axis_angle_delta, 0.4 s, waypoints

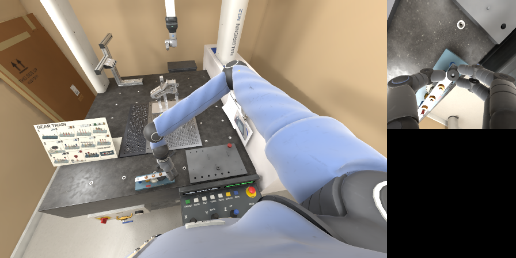R 513 25 67, 0 0 -100, -88 -47 0, 21, tips 0 -23 157, 15 22 160, -15 20 159. Base. Camera 133 -26 871, 63 -19 -75, -28 -96 0

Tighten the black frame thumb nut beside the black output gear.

position: -0.2 0.1 -0.2; rotation: 0.00 0.00 1.00 34.0; gripper: 1.5; thumb: 0.0 0.2 0.1; index: 0.0 -0.1 0.0; middle: 0.0 0.0 0.0
base: 0.0 0.0 0.0
